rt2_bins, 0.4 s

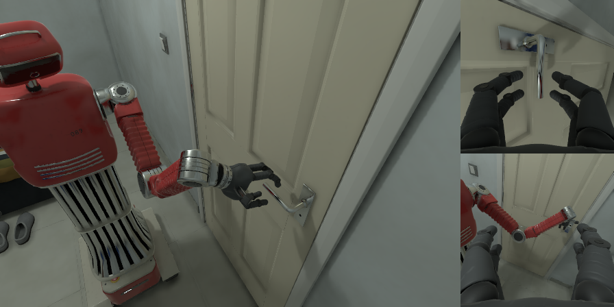R 497 -75 1210, -21 96 -16, 92 25 29, 126, tips 18 -74 147, 18 74 147, -18 74 147, -18 -74 147. L 646 478 1041, 20 80 -57, 0 -58 -81, 46, tips 18 31 146, 18 -31 147, -18 -31 147, -18 31 146. Camera 970 150 1546, -65 41 -64, 53 85 1

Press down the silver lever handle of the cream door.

0 128 128 128 128 128 128 0 128 128 128 128 128 128 128 128 128 128 128 128 135 156 103 128 128 128 207 128 125 128 128 131 128 128 131 128 128 125 128
